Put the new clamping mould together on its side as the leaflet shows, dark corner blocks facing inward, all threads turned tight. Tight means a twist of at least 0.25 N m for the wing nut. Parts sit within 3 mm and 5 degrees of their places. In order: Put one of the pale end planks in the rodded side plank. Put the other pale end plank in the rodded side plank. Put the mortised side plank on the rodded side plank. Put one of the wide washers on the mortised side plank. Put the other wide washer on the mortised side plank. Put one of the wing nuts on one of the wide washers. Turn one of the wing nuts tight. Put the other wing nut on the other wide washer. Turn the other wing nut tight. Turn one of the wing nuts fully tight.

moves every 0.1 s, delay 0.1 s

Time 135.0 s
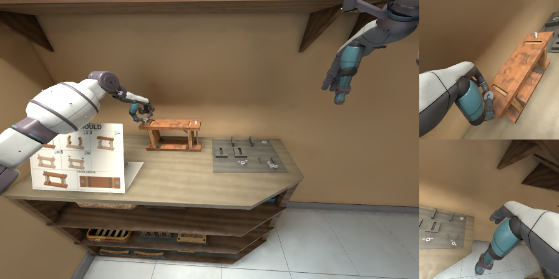C536 R593531357500600500541500591119t521486652i530630654m506630655e643550270 L411590425500600500450500413011t524464633i526421635m509445585e357568302

L500503500
L500504499
L500506499e497498497
L500507499
L500507500
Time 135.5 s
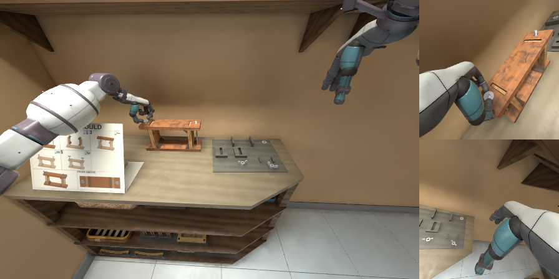C536 R593531357500600500541500591119t521486652i530630654m506630655e643550270 L411592424500600500450500413010t524464633i526421635m509445585e356568301

L501506500
hold
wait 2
L500500500t500499500i500501500
L500499500t501500500i500501500
Lt500501500i500499500
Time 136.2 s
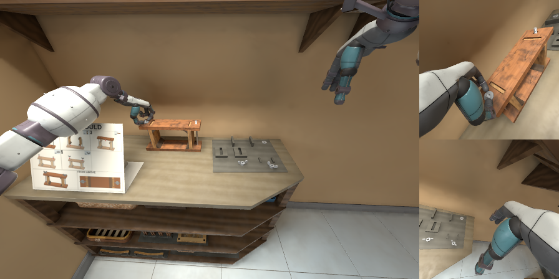C536 R593531357500600500541500591119t521486652i530630654m506630655e643550270 L411594424500600500450500413010t524464633i526421635m509445585e356568301

L500497500
L500489499t500502500i500498500
L502482499t500505500i499494500m500500504
L512481498500501500500t500507500i499492500m500500506
L525485497500502500500i499493500m500500506
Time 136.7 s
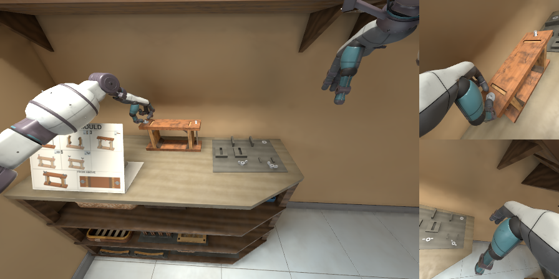C536 R593531357500600500541500591119t521486652i530630654m506630655e643550270 L411590424500600500450500413015t524467633i526418635m509446586e356567302

L541489496501504501500
L553490495501505502500m500500502
L561491495501506502500e522503521
L564493495501506502500e525503523
L565495497502506502500e528504524
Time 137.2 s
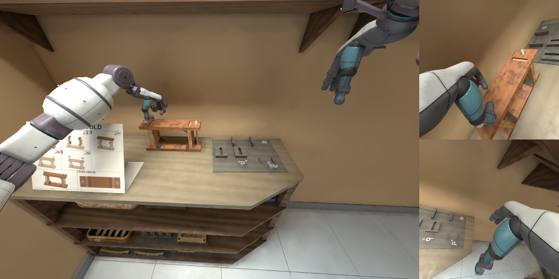C536 R593531357500600500541500591119t521486652i530630654m506630655e643550270 L432584422498600502444500417023t524472633i525411635m509446592e364569309

L564498497501506502500
L564499499501506502500
L564502500502507502500
L564504500502507502500
L564505501502507502500e538503522
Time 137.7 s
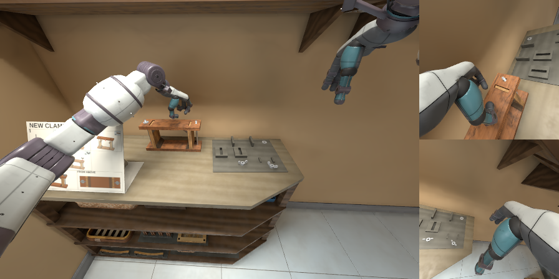C536 R593531357500600500541500591119t521486652i530630654m506630655e643550270 L466583421494600505435500424023t524472633i525411635m509446592e381571322

L564506502502507501500
L563508503502507501500
L563510503502506502500
L563512503503506502500
L563514503503506501500e544502514
